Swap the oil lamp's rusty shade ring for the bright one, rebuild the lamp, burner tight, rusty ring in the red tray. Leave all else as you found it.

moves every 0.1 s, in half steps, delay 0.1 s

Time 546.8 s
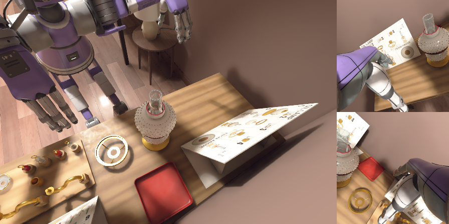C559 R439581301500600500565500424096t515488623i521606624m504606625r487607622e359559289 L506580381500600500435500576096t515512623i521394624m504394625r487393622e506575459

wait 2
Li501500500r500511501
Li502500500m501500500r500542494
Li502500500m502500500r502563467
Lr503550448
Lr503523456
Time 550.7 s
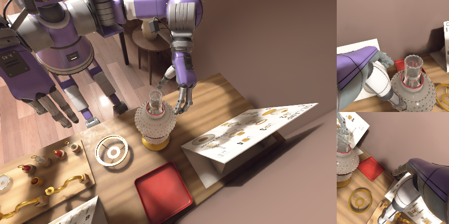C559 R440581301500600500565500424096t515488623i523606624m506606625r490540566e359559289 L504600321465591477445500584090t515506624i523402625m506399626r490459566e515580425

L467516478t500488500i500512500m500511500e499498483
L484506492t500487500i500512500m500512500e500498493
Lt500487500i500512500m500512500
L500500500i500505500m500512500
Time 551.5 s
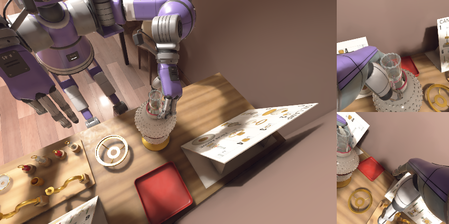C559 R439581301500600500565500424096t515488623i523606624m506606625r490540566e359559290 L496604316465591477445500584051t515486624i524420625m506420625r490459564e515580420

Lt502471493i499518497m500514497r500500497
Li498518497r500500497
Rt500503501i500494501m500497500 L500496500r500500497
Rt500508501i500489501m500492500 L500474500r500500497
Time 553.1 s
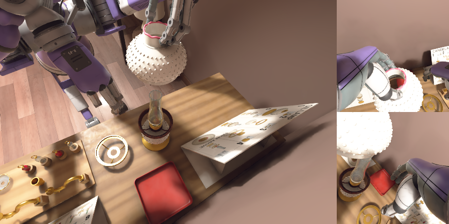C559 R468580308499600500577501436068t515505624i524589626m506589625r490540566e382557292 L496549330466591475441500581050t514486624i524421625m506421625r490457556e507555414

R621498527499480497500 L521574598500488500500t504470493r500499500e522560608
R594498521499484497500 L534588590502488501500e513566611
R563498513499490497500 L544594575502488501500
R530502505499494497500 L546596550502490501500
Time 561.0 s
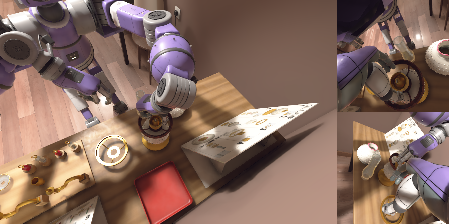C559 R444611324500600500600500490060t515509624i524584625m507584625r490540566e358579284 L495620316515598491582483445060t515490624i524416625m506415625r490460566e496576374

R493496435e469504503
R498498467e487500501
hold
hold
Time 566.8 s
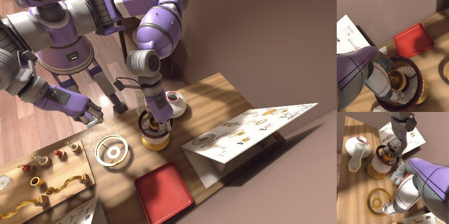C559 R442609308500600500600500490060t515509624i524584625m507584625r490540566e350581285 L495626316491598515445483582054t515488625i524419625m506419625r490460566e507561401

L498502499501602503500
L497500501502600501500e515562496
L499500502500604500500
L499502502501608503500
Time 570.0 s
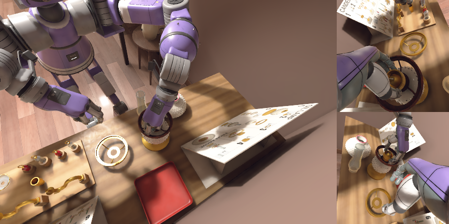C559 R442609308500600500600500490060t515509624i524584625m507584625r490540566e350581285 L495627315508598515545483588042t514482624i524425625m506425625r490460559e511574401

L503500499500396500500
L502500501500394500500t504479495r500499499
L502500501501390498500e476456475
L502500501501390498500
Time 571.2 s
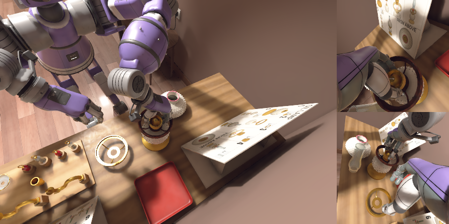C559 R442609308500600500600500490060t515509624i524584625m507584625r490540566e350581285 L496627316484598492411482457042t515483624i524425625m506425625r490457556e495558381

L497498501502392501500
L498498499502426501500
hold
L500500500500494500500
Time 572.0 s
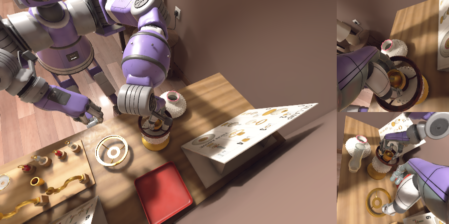C559 R442609308500600500600500490060t515509624i524584625m507584625r490540566e350581285 L495626316494599484464483408042t515483624i524425625m506425625r490457556e490563373

L503500499500520500500t500501500i501500500m500499500
L503500499500542500500t500501500i501499500e503482514
L504498498500574500500t500501500i500498500m500498500
L502496497500598500500t500502500i500497500m500498500
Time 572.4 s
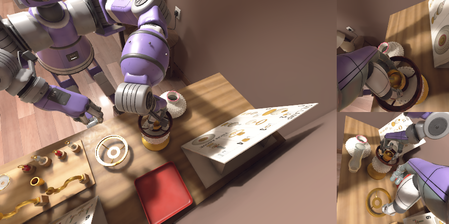C559 R442610308500600500600500490060t515509624i524584625m507584625r490540566e350581285 L496627316491599485450483415046t515485624i525424625m506424625r490457556e490561374

L501494498500612500500t500504500i500496500m500496500e528478548
L501494498500612500500i500497500m500496500r500502505
L499498497500612500500t500502500r500501505e535490556
L501500496500614500500r500501505
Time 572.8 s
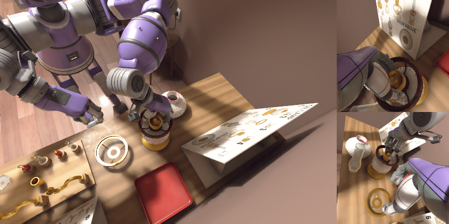C559 R442609308500600500600500490060t515509624i524584625m507584625r490540566e350581285 L496625316483599498402483488054t515488624i524420625m506419625r490459558e498556387

L499500497500614500500t500499500r500501505
L498500499501614503500r500501505e538518561
L498500499501610503500
L497500498499614502500
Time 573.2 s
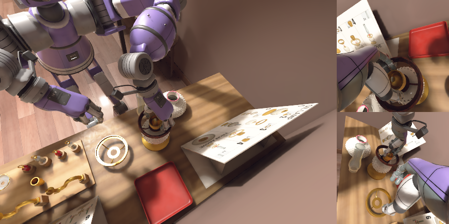C559 R442610308500600500600500490060t515509624i524584625m507584625r490540566e350581285 L495625316486598511420483558054t515488624i524419625m506419625r490460564e504559396

L497502498499608502500e524534533
L498502499499604502500
L498500499499604502500
L499500502502604501500e512560489
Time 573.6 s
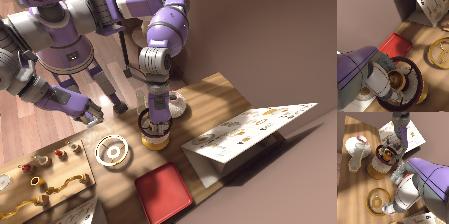C559 R442609308500600500600500490060t515509624i524584625m507584625r490540566e350581285 L495625316499598517489483598054t515488624i524419625m506419625r490460566e509566404

L499502502502606501500
L497502501500612500500
L496500502500614500500
L498500503500616500500e474518430
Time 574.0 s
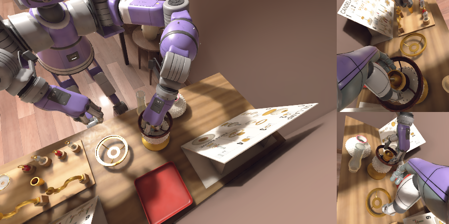C559 R442609308500600500600500490060t515509624i524584625m507584625r490540566e350581285 L495625316511598513563483576054t515488624i524419625m506419625r490460566e510578399

L498502503500616500500
L498502503501614498500e459494425
L501504503501612498500
L501504503501614498500
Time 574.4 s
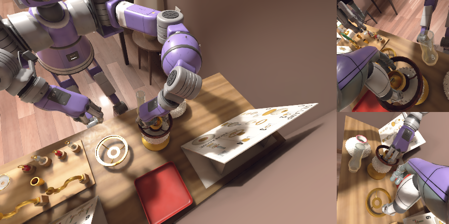C559 R442610308500600500600500490060t515509624i524584625m507584625r490540566e350581285 L495625316517599497598483491054t515488624i524419625m506419625r490460566e502580381

L501506503503586499500
L500502500502540497500
hold
L500500500501500498500
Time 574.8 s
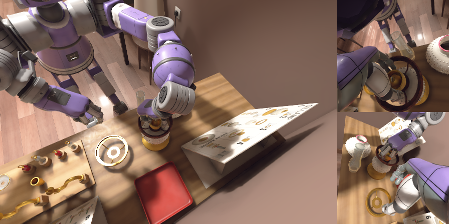C559 R442610308500600500600500490060t515509624i524584625m507584625r490540566e350581285 L495626316513599490582483445054t515488624i524419625m506419625r490460566e497581375

hold
Li499501500
Lt500495500i499505500m500506500
L502500501500498500500m500510500
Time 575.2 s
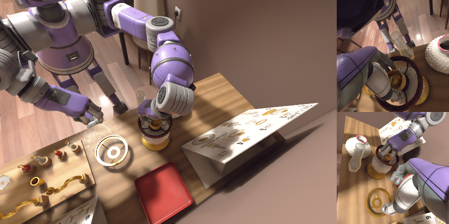C559 R442609308500600500600500490060t515509624i524584625m507584625r490540566e350581285 L495626316514599490582483445053t515488624i524419625m506419625r490460566e497581374

L502500501500496500500t500495500i500505500m500505500e502492501
L500500500500494500500t500501500i500505500m501500500
L500500500500476500500t500500499i501500500m500501500
L501500498500452500500t501492499i500503500m500505499r500500499
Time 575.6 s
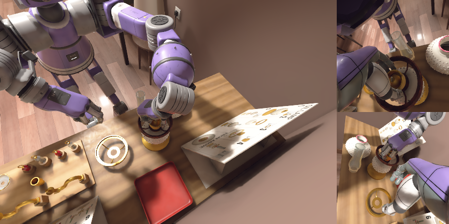C559 R442610308500600500600500490060t515509624i524584625m507584625r490540566e350581285 L495626316514599491583483447046t515485625i524424625m506424626r490460566e497580375

L499500497498426499500t501483498i499506499m500509498r500500497
L499500497498404499500t502479497i498509499m500511497e541496558
L501500496500394500500i499509498r500500497
L502500497500388500500t502479496i499511498m500512497r500500497
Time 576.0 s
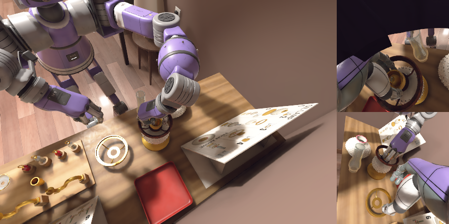C559 R442609308500600500600500490060t515509624i524584625m507584625r490540566e350581285 L495626316518598499598482496043t515483624i524425625m506425625r490459563e503580383

L502500497499390502500e533484570
L504500498497388501500r500500497
L503500499498390499500
L503500499500392500500r500499497e507462543
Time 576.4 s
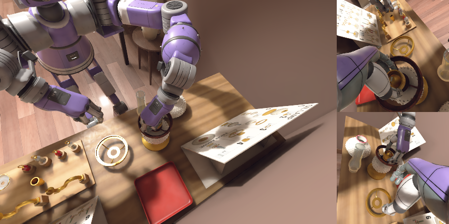C559 R442610308500600500600500490060t515509624i524584625m507584625r490540566e350581285 L495626316511598514560482578042t515483624i524425625m507425625r490459559e511575400

L504500501500394500500
L504500501498396499500
L503500502498392499500r500499499e486452500
L503500502500392500500
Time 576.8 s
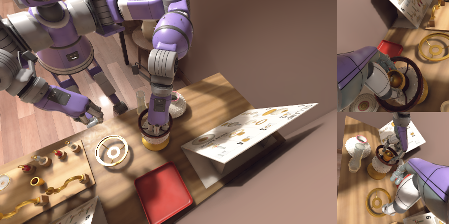C559 R442610308500600500600500490060t515509624i524584625m507584625r490540566e350581285 L495626315499598517496483598042t515483624i524426625m507425625r490459557e510569404

L503500502501388498500e473458465
L502500504501386498500
L502500504501390498500t504480496r500499499e464470445
L502500504503388499500
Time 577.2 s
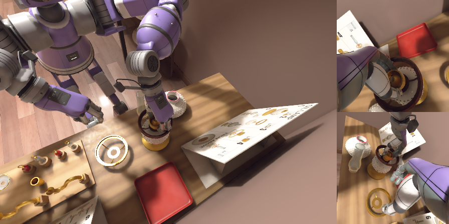C559 R442609308500600500600500490060t515509624i524584625m507584625r490540566e350581285 L496626316485598509418483555042t515483624i524425625m507425625r490458556e503559395

L499500504503388499500e458486436
L499500504503388499500
L498500503503388499500
L498500503503386499500e464512442
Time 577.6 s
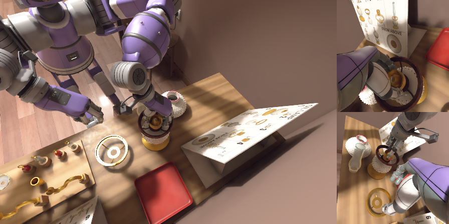C559 R442610308500600500600500490060t515509624i524584625m507584625r490540566e350581285 L496626316482598497403482486042t516483624i524425625m507425625r490457556e497557386

L496500502501390498500
L496500502501390498500
L497500501502410501500e479520467
L498500499502452501500
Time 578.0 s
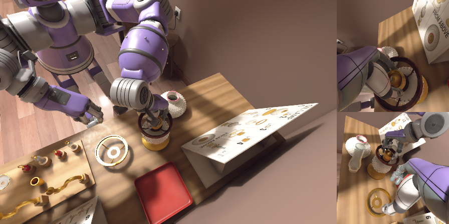C559 R442609308500600500600500490060t515509624i524584625m507584625r490540566e350581285 L495626316491598485446482418042t516483624i524426625m506425625r490457556e491561375

hold
L500500500
hold
Lt501488498i499506499m500506498
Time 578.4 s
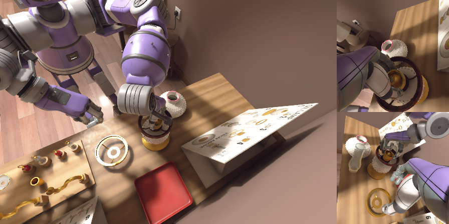C559 R442609308500600500600500490060t515509624i524584625m507584625r490540566e350581285 L495626316494599484464483408042t517483624i524425625m506425625r490457556e489562373

L500500500500502500500t500499500i500501500m500501500
L500500500500510500500t500501500i500499500m500499500
L501500498500528500500t500501500i500498500m500498500
L501500498500554500500t500501500i500498500m500498500
L504496498500584500500t500502500i500498500m500498500
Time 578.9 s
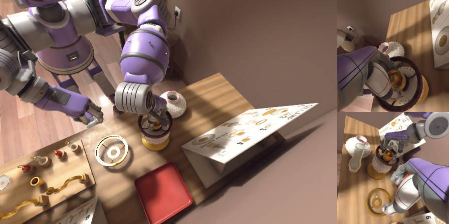C559 R442609308500600500600500490060t515509624i524584625m507584625r490540566e350581285 L495626316491599485450483415047t517485625i525423625m506423626r490457556e490562373

L504494498500604500500t499505500i500496500m500495500r500501503e524478540
L501496498500612500500t499503500i499496500m500496500r500501505
L499496497500612500500t499501500r500501505e532482557
L501498496500614500500t499499500r500501505
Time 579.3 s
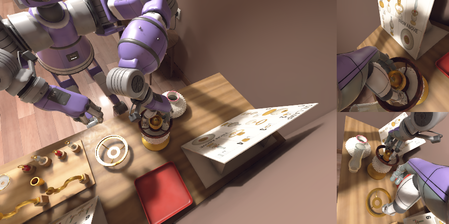C559 R442609308500600500600500490060t515509624i524584625m507584625r490540566e350581285 L496625316483599498403483485055t516489625i524419625m506419626r490458560e497557385

L499498497500614500500r500501505
L498500499501612503500r500501504e538514561
L498502499501612503500r500501503
L498500496499612502500e533530551
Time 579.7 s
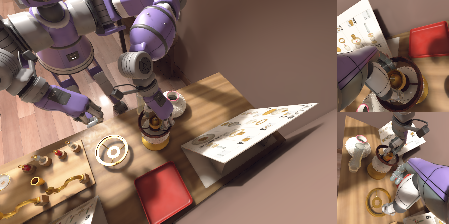C559 R442610308500600500600500490060t515509624i524584625m507584625r490540566e350581285 L495625316486598511419482556054t515488625i524418625m506419626r490459565e503558395

L497502498499612502500
L498500499499608502500
L500502500500602500500e516536513
L498500499500604500500e514554497
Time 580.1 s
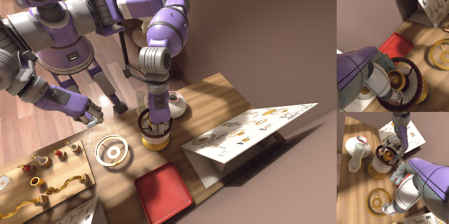C559 R442610308500600500600500490060t515509624i524584625m507584625r490540566e350581285 L495625316500598518497482598054t515488625i524418625m506418626r490460566e510568404

L497500501499604502500
L499504502502610501500
L499500502502614501500
L496500502500614500500e480522443
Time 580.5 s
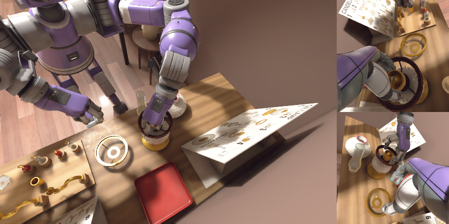C559 R442609308500600500600500490060t515509624i524584625m507584625r490540566e350581285 L495625316511598514562482577054t515488625i524418625m506418626r490460566e511577400

L498502503500614500500
L498502503501614498500e463502430
L499502502501612498500
L501502503501614498500e453494433
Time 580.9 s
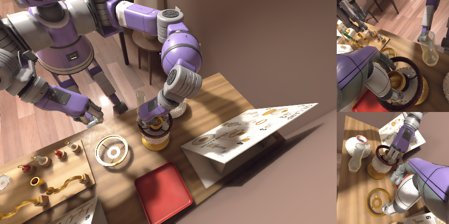C559 R442609308500600500600500490060t515509624i524584625m507584625r490540566e350580285 L495625316517599500598483503054t515488625i524418625m506418626r490460566e505580387

L501508503503606499500
L502504501501566498500
hold
L502500501502504497500
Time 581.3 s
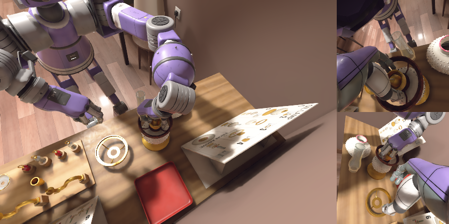C559 R442609308500600500600500490060t515509624i524584625m507584625r490540566e350581285 L495626316513599490582484446054t515488625i524418625m506418626r490460566e497580375

hold
hold
Lt500497500i500503500m500503500
L500500500500498500500t500492500i500508500m500505500
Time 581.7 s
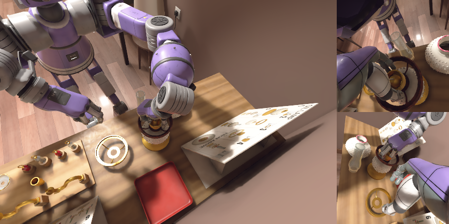C559 R442609308500600500600500490060t515509624i524584625m507584625r490540566e350581285 L495626316514599491582483445054t515488625i524419625m506419626r490460566e497580374

L500500500500494500500t500495500i500505500m500505500
L500500500500488500500t500501500i500505500m500506500
L500500500500468500500i500501500m500506500
L498500499498442499500t500495499i500502499m500502499e525496531
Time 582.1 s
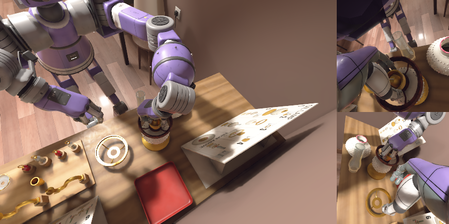C559 R442610308500600500600500490060t515509624i524584625m507584625r490540566e350581285 L495626316515599492586483452046t515486625i524424626m506424626r490460566e497580375

L501500498498416499500t501486498i499506499m500505498r500500497
L502500497500398500500t501479496i499509498m500508497
L502500497499388502500t502480496i499510498m499510497r500500497e542492571
L502498497499388502500t503480496i499512498m499511497r500500497
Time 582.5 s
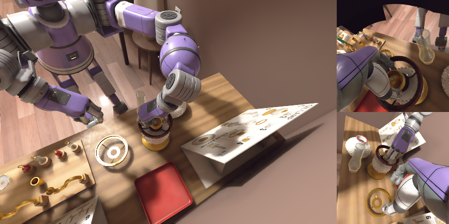C559 R442610308500600500600500490060t515509624i524584625m507584625r490540566e350580285 L495626316517598505595482524043t514483624i524425625m506425625r490460563e506580388

L501498498500388500500r500500497
L504498498498390499500r500500497e521476562
L503498499497390501500r500500497
L504498501497392501500e506460542
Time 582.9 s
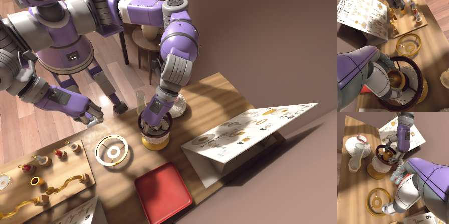C559 R442610308500600500600500490060t515509624i524584625m507584625r490540566e350581285 L495626316510598515554482582042t515483624i524425625m506425625r490460560e510576398

L504498501500392500500r500499498
L503498502500394500500
L503498502500394500500e483450493
L503498502501388498500r500499499
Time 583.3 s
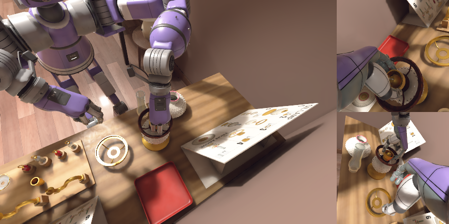C559 R442609308500600500600500490060t515509624i524584625m507584625r490540566e350581285 L495626316494598516469482593042t515483624i524425625m506425625r490459557e509565403

L502498504501388498500
L502500504501388498500e467468449
L502498504501386498500r499499499
L499498504501388498500
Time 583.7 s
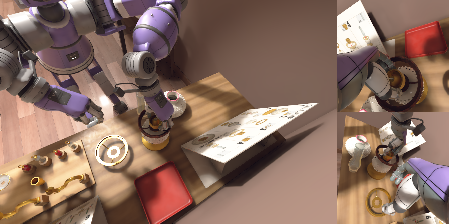C559 R442610308500600500600500490060t515509624i524584625m507584625r490540566e350581285 L496626316483598506410482539042t515483624i524425625m506425625r490458556e503558394

L499498504501386498500e458488436
L499498504503388499500
L498498503503388499500
L498498503500390500500e468514450
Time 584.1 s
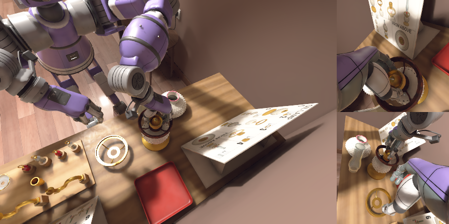C559 R442609308500600500600500490060t515509624i524584625m507584625r490540566e350581285 L496626316483598494407482467042t515483624i524425625m506425625r489457556e496558384

L498496503500388500500
L496494502500394500500
L497494501500428500500
L499494502500472500500
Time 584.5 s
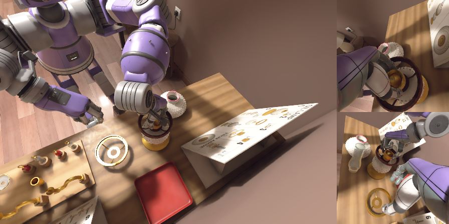C559 R442610308500600500600500490060t515509624i524584625m507584625r490540566e350581285 L495625316493598484459483410042t515483624i524425625m506425625r489457556e491562374

L499496502e496492499
hold
hold
hold
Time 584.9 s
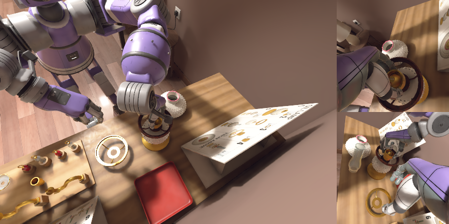C559 R442609308500600500600500490060t515509624i524584625m507584625r490540566e350581285 L495625316494598484465482408042t515483624i524425625m506426625r489457556e490562373

Rt500497500i500506499m500502500
Rt500483499i499520496m499513498r500500510
Rt500468493i498530491m499524495r498518537
Rt499464486i497536484m498538486r496561547
Rt500472484i498524487m498533484r496580529 Lt500480496i498512498m501509498
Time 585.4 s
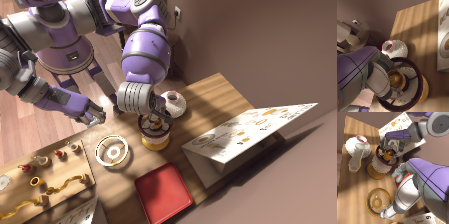C559 R442610308500600500600500490092t515493623i523603622m506597623r490541581e350581285 L495625316494598484464482408042t515483624i524425625m506426625r489457556e490562373

Rt499486489i499515491r500571500
Rt501495495i500506496m499508495
Rt501498497r501514492
Rt501501501i500498502m500499502r500502500 L500498500
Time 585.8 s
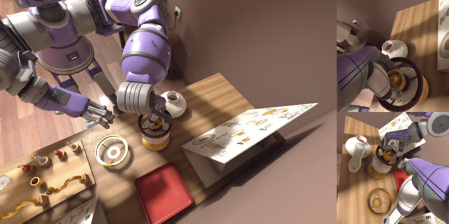C559 R442609308500600500600500490096t514465608i521629608m504630608r487626608e350581285 L495625316494598484464482408042t514483624i524425625m507425625r489457556e490562373

Rt500503502i500497502m500499501r500499501 L502478501500502500500
Rt500501500i500498501m500499501r500499501 L502452504500506500500
Rt500502501i500497501m500499500r500499500 L512438525499528497500
Rt500506504i500495503m500497501 L527436549502556494500t503480496m500510497
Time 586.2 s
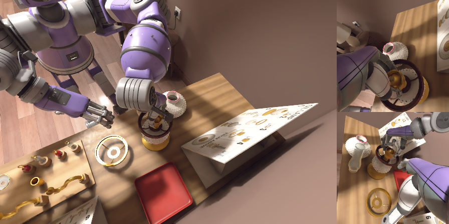C559 R442610308500600500600500490096t515467609i521627609m504629609r487628607e350581285 L496620317493598484462482409042t514483624i524425625m507425625r489457556e489560374

Rt500511507i500493504m500496502 L536450565500574493500e539448593
R502500501t500498499i500502499m500500501 L536472565500582493500
R521504504500506500500 L534488561501586491500
R548508508500512500500m500501500 L532494560501588491500e554512615
